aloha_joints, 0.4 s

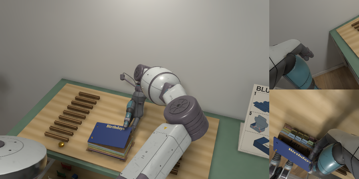R joints 147 31 -126 72 143 -112 44, 682 -193 102, -98 14 -11, 10 -10 -99, 3, tips 22 45 154, 34 70 154, 9 68 155. L joints 87 73 -9 113 77 -101 25, 633 493 242, 0 0 -100, -100 0 0, 119, tips 21 13 152, 30 -130 154, 6 -130 154. Torso joints 277. Base. Camera -190 -407 985, 78 16 -61, 21 -98 1
[1.513, 1.274, -0.158, 1.973, 1.336, -1.759, 0.438, 1.00, 0.021, 0.013, 0.152, 0.030, -0.130, 0.154, 0.006, -0.130, 0.154, 2.568, 0.536, -2.197, 1.259, 2.493, -1.950, 0.765, 0.02, 0.022, 0.045, 0.154, 0.034, 0.070, 0.154, 0.009, 0.068, 0.155, 0.277, 0.000, 0.000, 0.000]

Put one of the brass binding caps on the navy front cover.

[1.512, 1.275, -0.158, 1.973, 1.336, -1.758, 0.438, 1.00, 0.021, 0.013, 0.152, 0.030, -0.130, 0.154, 0.006, -0.130, 0.154, 2.644, 0.652, -2.115, 1.473, 2.291, -1.724, 0.841, 0.12, 0.022, 0.039, 0.153, 0.034, 0.075, 0.154, 0.009, 0.076, 0.154, 0.277, 0.000, 0.000, 0.000]
